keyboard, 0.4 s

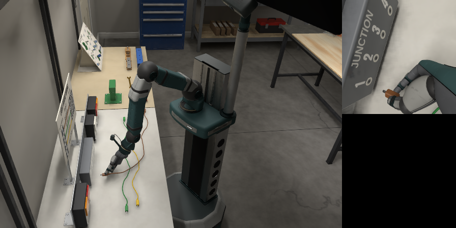R -281 1206 1110, -47 37 -80, -17 85 49, 2, tips 18 36 124, 16 59 125, 6 46 63. Base. Camera 1256, 2 59 81, 100 -4 0

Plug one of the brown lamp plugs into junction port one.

> a10 f3 s1 k1 e3 l2 x2 thumb -1 -10 4 index -2 9 4
